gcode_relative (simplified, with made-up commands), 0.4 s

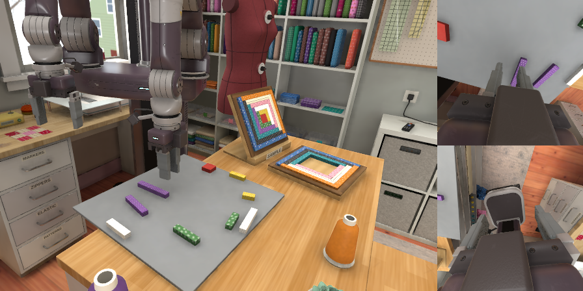R 332 -104 861, 0 0 -100, 0 -100 0, 94. L 366 209 771, 1 3 -100, 96 -29 0, 31. Base. Camera 967 407 1130, -90 -11 -41, -15 99 5

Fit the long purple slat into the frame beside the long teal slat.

T2 G91 G1 X13.0 Y-33.1 Z-7.7 A-0.3 B0.6 C-5.2 S30.8
